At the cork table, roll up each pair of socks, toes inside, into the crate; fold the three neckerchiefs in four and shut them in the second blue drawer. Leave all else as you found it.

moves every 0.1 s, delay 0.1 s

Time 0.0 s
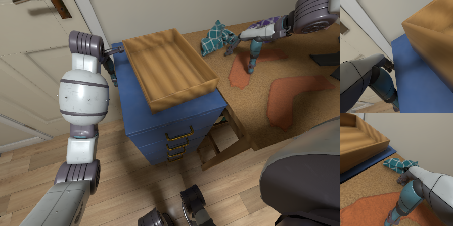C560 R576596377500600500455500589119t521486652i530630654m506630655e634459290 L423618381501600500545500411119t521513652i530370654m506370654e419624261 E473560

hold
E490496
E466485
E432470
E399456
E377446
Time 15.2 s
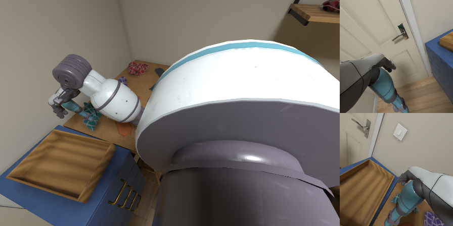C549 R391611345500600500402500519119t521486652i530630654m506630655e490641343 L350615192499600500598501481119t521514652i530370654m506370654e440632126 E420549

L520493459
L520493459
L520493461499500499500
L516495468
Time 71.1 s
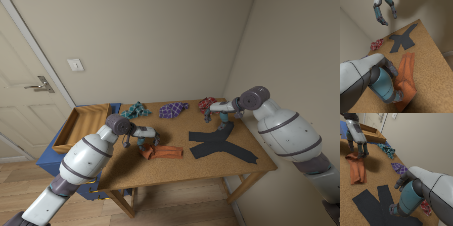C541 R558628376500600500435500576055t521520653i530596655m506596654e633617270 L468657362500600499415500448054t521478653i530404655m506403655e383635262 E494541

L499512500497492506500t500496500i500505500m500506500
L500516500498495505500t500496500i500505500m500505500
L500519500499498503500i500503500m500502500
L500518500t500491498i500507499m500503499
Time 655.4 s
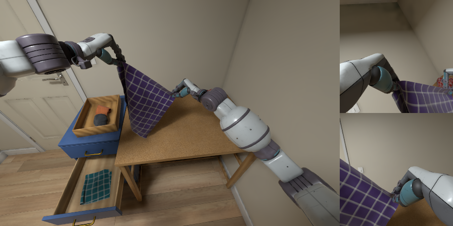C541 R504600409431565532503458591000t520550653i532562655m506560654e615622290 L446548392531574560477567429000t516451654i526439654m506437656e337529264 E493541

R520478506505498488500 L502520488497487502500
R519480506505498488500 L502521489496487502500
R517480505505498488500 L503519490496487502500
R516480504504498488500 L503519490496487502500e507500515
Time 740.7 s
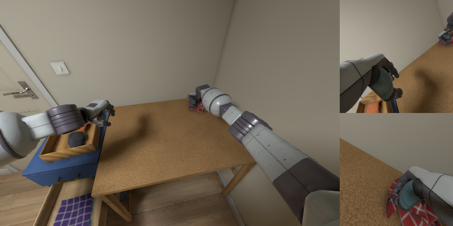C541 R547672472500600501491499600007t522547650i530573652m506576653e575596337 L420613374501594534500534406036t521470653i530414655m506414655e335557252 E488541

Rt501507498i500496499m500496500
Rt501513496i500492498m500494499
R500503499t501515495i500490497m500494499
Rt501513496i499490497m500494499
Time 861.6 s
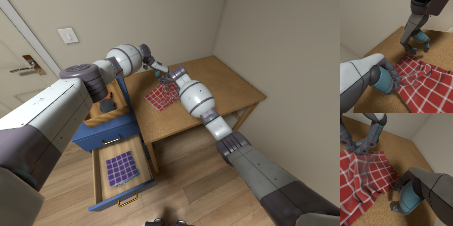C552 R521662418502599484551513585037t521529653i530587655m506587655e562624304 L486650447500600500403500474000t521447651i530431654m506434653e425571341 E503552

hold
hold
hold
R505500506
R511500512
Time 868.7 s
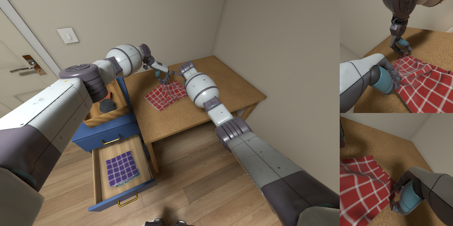C552 R534666436503599484551512585037t521529653i530587655m506587655e561613314 L486650447500600500403500474000t521447651i530431654m506434653e425571341 E503552

hold
hold
hold
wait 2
R500501499
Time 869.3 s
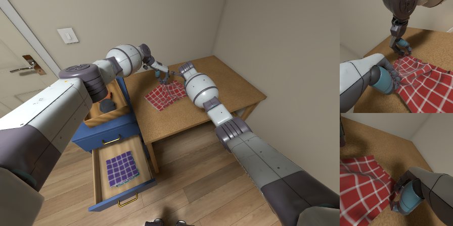C552 R534667437503599485551512585037t521529653i530587655m506587655e560613314 L486650447500600500403500474000t521447651i530431654m506434653e425571341 E503552

hold
R500502500
hold
R500501500
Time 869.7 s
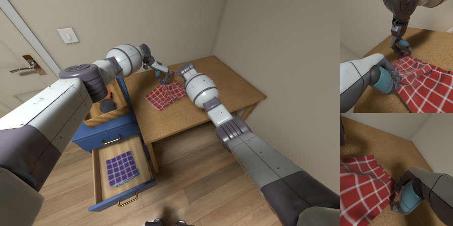C552 R534667436503599485551512585037t521529653i530586655m506587655e561614314 L486650447500600500403500474000t521447651i530431654m506434653e425571341 E503552

R500501499
hold
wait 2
R502501501
R503501502
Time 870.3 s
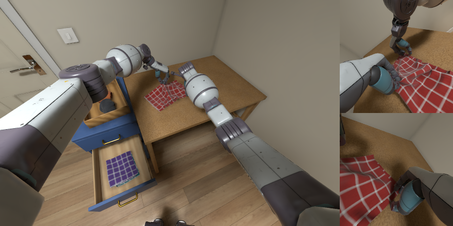C552 R534667436503599485551512585037t521529653i530587655m506587655e561614313 L486650447500600500403500474000t521447651i530431654m506434653e425571341 E503552

R505501502i500501500
R505501503
R505501503
R504501503
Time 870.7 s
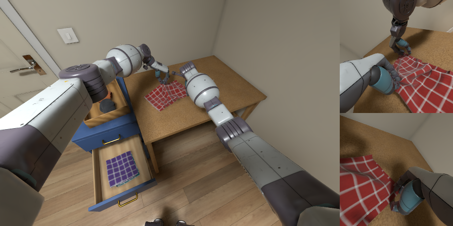C552 R536667437503599485551512585036t521529653i530585654m506587655e561613314 L486650447500600500403500474000t521447651i530431654m506434653e425571341 E503552

R504501502i500503501
R505501502
R505501503
R505501503
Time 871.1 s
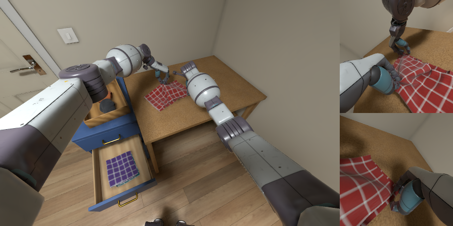C552 R537667438502599485551512585036t521529653i530586655m506587655e561613314 L486650447500600500403500474000t521447651i530431654m506434653e425571341 E503552

R505501503
R505501503i500504500
R505501503
R505501502i500505501
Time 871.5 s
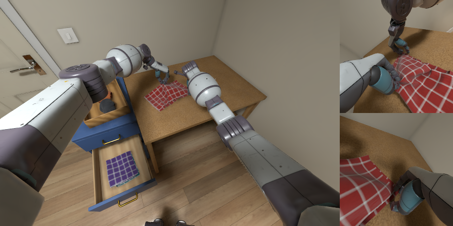C552 R539667439502599485551512585036t521529653i530585654m506587655e562612315 L486650447500600500403500474000t521447651i530431654m506434653e425571341 E503552

hold
R502501501
hold
hold
hold
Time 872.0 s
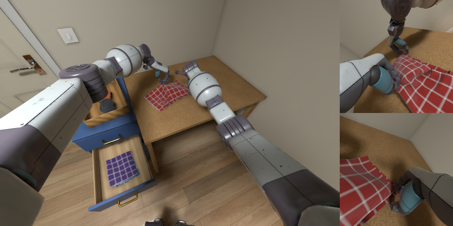C552 R540667440502599485551512585037t521529653i530587655m506587655e562611315 L486650447500600500403500474000t521447651i530431654m506434653e425571341 E503552

R501494500
R501487500i500505500m500501500
R500482500i500502500
R497483499501501501500t500498500i500499499m500502499
R494488494503501501500m500501500
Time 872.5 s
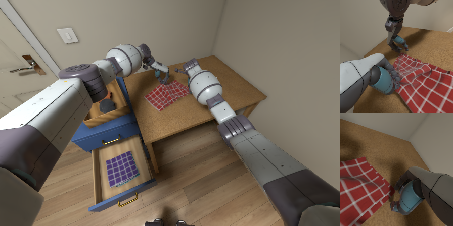C552 R540663440502599485551512585039t521529653i530591655m506587655e563611315 L486650447500600500403500474000t521447651i530431654m506434653e425571341 E503552

R489492489504501501500t500498500m500502500
R484494485504501500500
R479494482504501500500t500498500i500501500m500502500
R475496480504501501500
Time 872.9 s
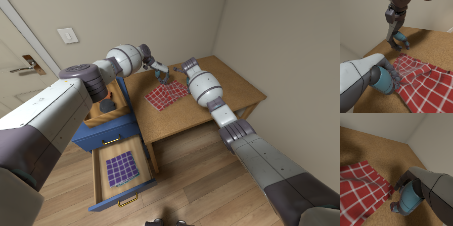C552 R536659436501599490552508585041t521527653i530589654m506589655e564615312 L486650447500600500403500474000t521447651i530431654m506434653e425571341 E503552

R473498479504501501500t500498500i500502500
R472498481504501501500t500498500m500501500
R473498483504501500500i500502500m500501500e495512489
R476501485503501500500m500501500e494509492
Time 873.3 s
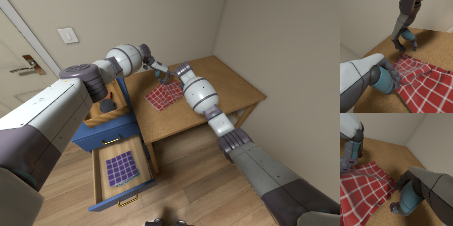C552 R525657428500600497554503584044t521526653i530591654m506590655e563623305 L486650447500600500403500474000t521447651i530431654m506434653e425571341 E503552

R478504489m500501500e492506495
R477509492
R478511494
R482511496
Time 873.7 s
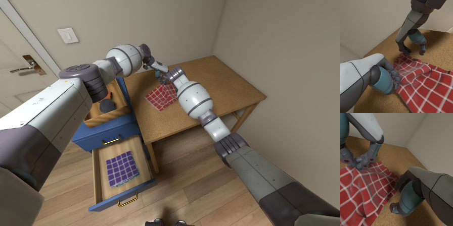C552 R516658424500600500554500584046t521525653i530592654m506592655e560626303 L486650447500600500403500474000t521447651i530431654m506434653e425571341 E503552

R488508498
R494505499
hold
hold
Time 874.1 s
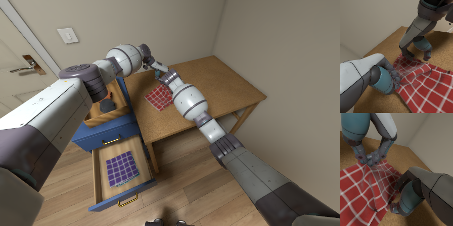C552 R510662422500600499554501584047t521525653i530592654m506592655e556627302 L486650447500600500403500474000t521447651i530431654m506434653e425571341 E503552

hold
R496499499499499501500
R492498498498498502500
R489497497497497502500
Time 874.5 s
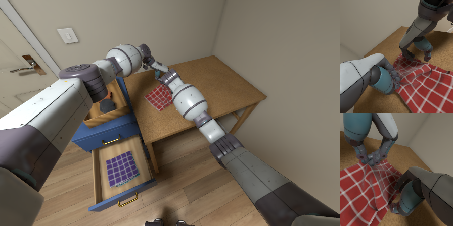C552 R509662422499600498554502584047t521525653i530592654m506592655e556627302 L486650447500600500403500474000t521447651i530431654m506434653e425571341 E503552

R488498496496496503500
R489499496496496503500
R492499497496497503500
R494500498496498502500
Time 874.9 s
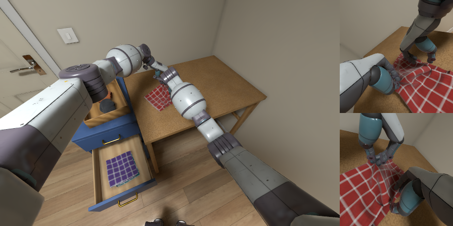C552 R505661420496600493549508587047t521525653i530592654m506592655e554626303 L486650447500600500403500474000t521447651i530431654m506434653e425571341 E503552

R495503499497498502500
R496508499
R498512500
R499511500
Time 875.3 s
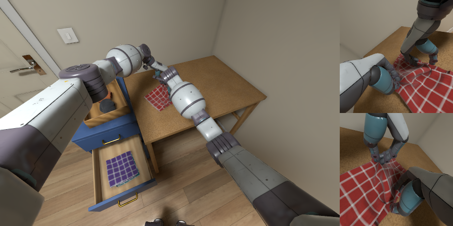C552 R503663420494599490547512588047t521525653i530592654m506592655e552626304 L486650447500600500403500474000t521447651i530431654m506434653e425571341 E503552

R499508500
R500505500
R500502500
hold
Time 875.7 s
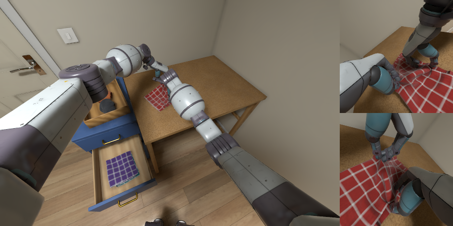C552 R502666420494599490547512588047t521525653i530592654m506592655e552626303 L486650447500600500403500474000t521447651i530431654m506434653e425571341 E503552

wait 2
R500501500
hold
R500501500
R500501500
hold
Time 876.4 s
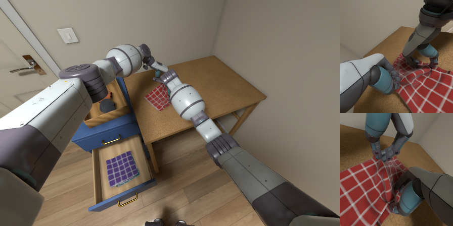C552 R502666420494599490547512587047t521525653i530592654m506592655e552626303 L486650447500600500403500474000t521447651i530431654m506434653e425571341 E503552

R500502499
hold
hold
hold
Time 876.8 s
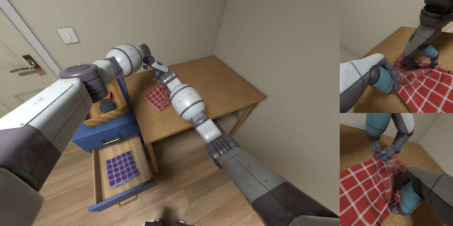C552 R502667420494599490547512587047t521525653i530592654m506592655e552627303 L486650447500600500403500474000t521447651i530431654m506434653e425571341 E503552

hold
R502501501
R503501503
R504501504
R504501503
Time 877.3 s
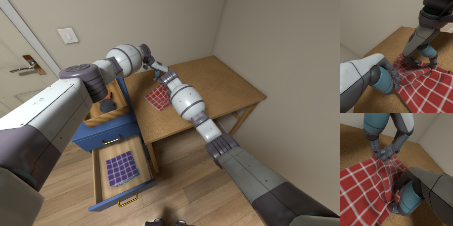C552 R503667420494599490547512587047t521525653i530592654m506592655e552626303 L486650447500600500403500474000t521447651i530431654m506434653e425571341 E503552

R504501503
R504501503
R504501503
R504501503
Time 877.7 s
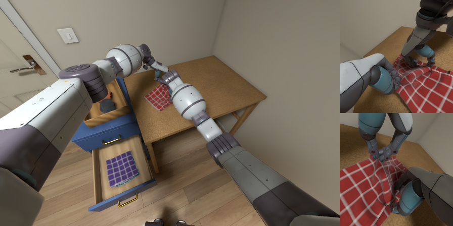C552 R505667422494599490547512588046t521525653i530592654m506591654e552626303 L486650447500600500403500474000t521447651i530431654m506434653e425571341 E503552

R504501503
R504502503m500501500
R504502503
R504501503i500501501m500502500
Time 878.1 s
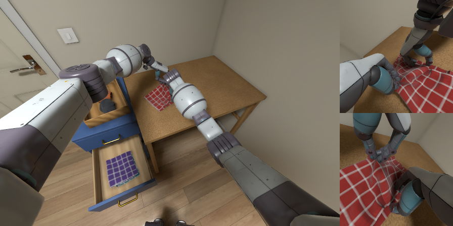C552 R506667423494599490547512588046t521525653i530591654m506591654e553626304 L486650447500600500403500474000t521447651i530431654m506434653e425571341 E503552

R505501503
R504502503
R503502502
Ri500504500
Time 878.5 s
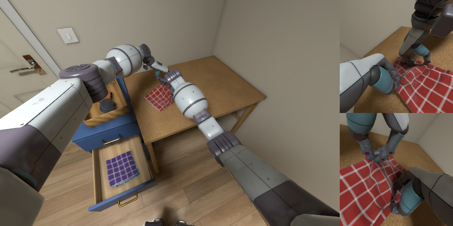C552 R508667424494599490547512588046t521525653i530589655m506592654e554625304 L486650447500600500403500474000t521447651i530431654m506434653e425571341 E503552

Rm500501501
hold
Ri500504501
hold
Ri499503500
hold
Rm501500500
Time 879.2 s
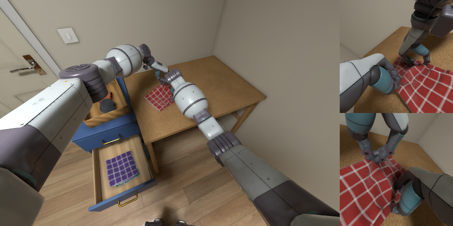C552 R508667424494599490547512588047t521525653i530592655m506592655e554625305 L486650447500600500403500474000t521447651i530431654m506434653e425571341 E503552

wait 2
Rm500501500
R500503500501500499500i500501500
R500504499503500498500m499501500
R499504498505500497500
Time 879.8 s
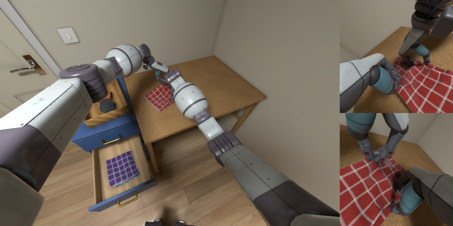C552 R508667424495599491547510588047t521525653i529593654m506592654e554625304 L486650447500600500403500474000t521447651i530431654m506434653e425571341 E503552

R499504498505500497500i501501501m499501501
R500504499505500497500i501500501
R500504499505500497500
hold
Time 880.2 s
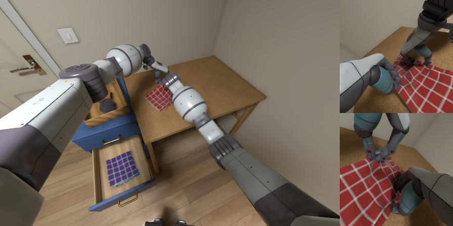C552 R508668424499600499547501588047t521525653i530592655m506591655e555627302 L486650447500600500403500474000t521447651i530431654m506434653e425571341 E503552

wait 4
Rt501499500
Ri500500499
R501504500t500502500i500497499m500498500
Rt500504500i500495500
R501503500t501510499i500492499m500497499
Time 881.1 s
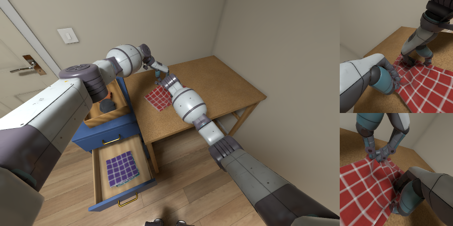C552 R508668424500600501547499588046t521524653i530591654m506591655e555628301 L486650447500600500403500474000t521447651i530431654m506434653e425571341 E503552

Rt501517497i500490498m500495498
Rt502523495i499486497m500492498
R500503501m500493499
Rt501515496i500490498m500493499
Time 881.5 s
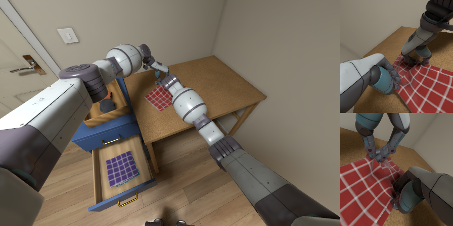C552 R508669424500600501547499588019t523542650i530578652m506585653e555628301 L486650447500600500403500474000t521447651i530431654m506434653e425571341 E503552

R499502499t500508498i500493498m500494499
R500502499t500502500i500496499m500496500
R500502499t499497502i500500501m500498501
R500503500t499493503i500502502
Rt499492503i500503502
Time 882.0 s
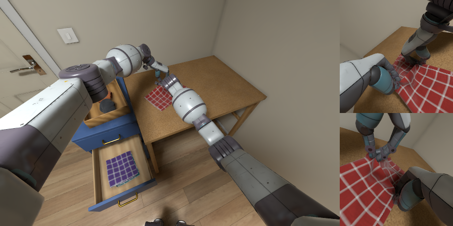C552 R508669424500600501547499588005t523549649i529572652m506578652e555628301 L486650447500600500403500474000t521447651i530431654m506434653e425571341 E503552

Rt499493503i500503502m500500502
Rt499494503i500504502
Rt500495502
Rt500494501i500504501m500501501
R500504499t499492502i500506501m500502501
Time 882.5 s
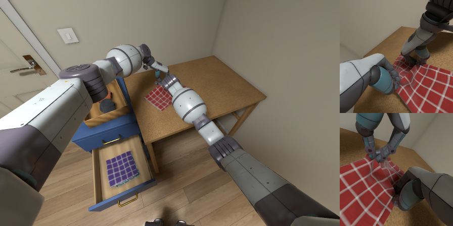C552 R508669424500600501547499588010t522545652i529573653m506578654e555628301 L486650447500600500403500474000t521447651i530431654m506434653e425571341 E503552

Rt499492502
R500503500t499496502i500503501
Rt500499500i500499500m501500500
Rt500503499i500496499m500499499
Rt500504499i500495499m500498500
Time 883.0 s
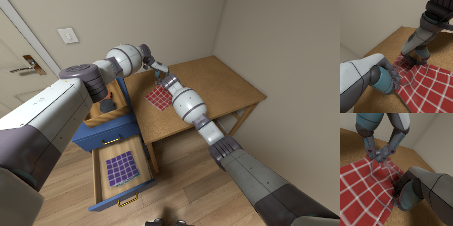C552 R508668424500600501547499588015t522542652i529577654m506578654e555628301 L486650447500600500403500474000t521447651i530431654m506434653e425571341 E503552

Rt501509498i500493498m500497499
Rt502516495i500489497m500494499
R501502500t502520493i500488496m500493498
R501502500m500494498
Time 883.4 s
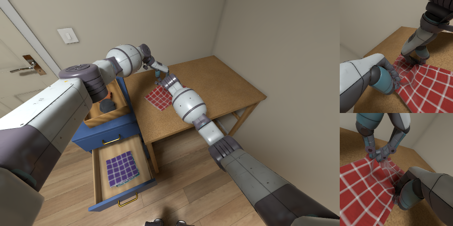C552 R508669424500600501547499588001t522551650i530570652m506574653e555628301 L486650447500600500403500474000t521447651i530431654m506434653e425571341 E503552

Rt502514495i500489497m500496499
R500503500t502514494i499489496m500497499
hold
Rt501514495i499489496
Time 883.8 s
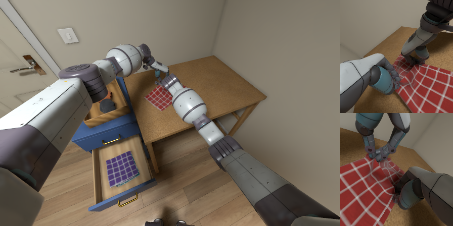C552 R508669424500600501547499588000t522551650i530570653m506570652e555628301 L486650447500600500403500474000t521447651i530431654m506434653e425571341 E503552

Rt502515495i500488496m500497500
Rt502516494
R501504499i500487495
Rt502517493i500486495m501496498
R501504500
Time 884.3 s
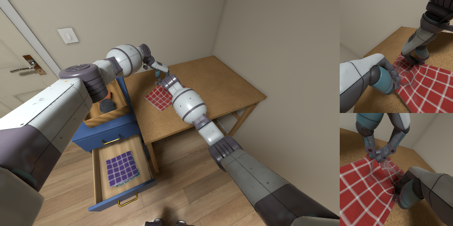C552 R508669424500600501547499588000t522551651i530570653m506568652e555628301 L486650447500600500403500474000t521447651i530431654m506434653e425571341 E503552

hold
R500503500m500497499
hold
Rt502518493
hold
Ri499486495
R500502500m500496499
R500499500
R500495500i499485494
R500490500t502519492m500496498
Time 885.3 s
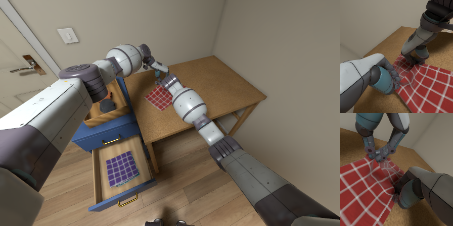C552 R508668424500600501547499588000t523551651i530569654m506567653e555628301 L486650447500600500403500474000t521447651i530431654m506434653e425571341 E503552

R500486500
R500486500
R500487500
R500487500 L500500500500499500500
